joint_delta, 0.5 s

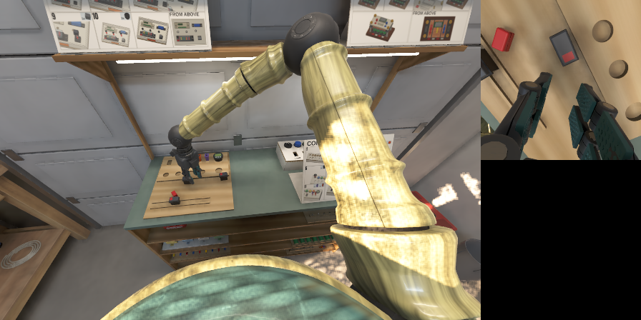R joints 120 5 49 102 -62 -51 35, 660 121 934, 0 0 -100, 65 -76 0, 34. Torso joints 667. Base. Head -10 44. Camera 131 -15 1520, 71 -12 -69, -17 -98 0

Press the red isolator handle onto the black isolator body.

R480395515443526515631500 B500500500
